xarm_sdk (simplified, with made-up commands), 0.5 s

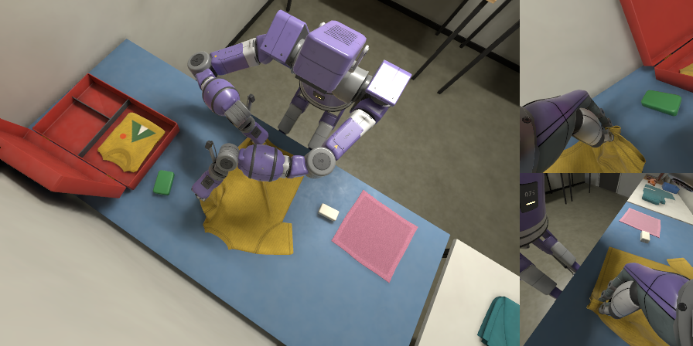R 309 -135 897, -27 -28 -92, 1 96 -29, 0, tips 15 41 125, 23 53 126, 4 53 125, -13 47 122. L 625 -176 914, 0 -14 -99, -99 14 -2, 0, tips 15 -40 124, 22 -51 126, 3 -48 126, -13 -47 122. Base. Camera 777 87 1899, -31 -11 -94, -53 84 8
right.set_servo_cartesian([308.7, -135.1, 896.6, -162.3, -14.9, 174.9])
right.set_gripper_position(0)
right.move_thumb(15.2, 40.7, 124.9)
right.move_index(22.8, 52.9, 126.3)
right.move_middle(3.9, 52.7, 125.0)
right.move_ring(-12.9, 47.0, 121.9)
left.set_servo_cartesian([625.2, -175.7, 914.3, -178.7, -8.0, -98.0])
left.set_gripper_position(0)
left.move_thumb(15.0, -40.1, 124.4)
left.move_index(22.2, -51.2, 125.9)
left.move_middle(3.0, -47.7, 125.5)
left.move_ring(-12.8, -47.1, 121.9)
base.move(0.0, 0.0, 0.0)

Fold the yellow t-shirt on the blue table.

right.set_servo_cartesian([307.6, -137.8, 887.1, -144.9, -11.8, 171.6])
right.move_thumb(17.4, 66.2, 113.6)
right.move_index(19.5, 37.1, 119.6)
right.move_middle(4.9, 46.2, 122.4)
right.move_ring(-12.8, 47.4, 121.6)
left.set_servo_cartesian([625.4, -175.5, 914.5, -178.7, -8.0, -98.0])
left.set_gripper_position(4)
left.move_thumb(20.2, -78.6, 102.3)
left.move_index(17.9, -26.4, 112.9)
left.move_middle(5.6, -35.8, 118.5)
left.move_ring(-12.8, -47.5, 121.5)
base.move(-0.1, -0.1, 0.0)
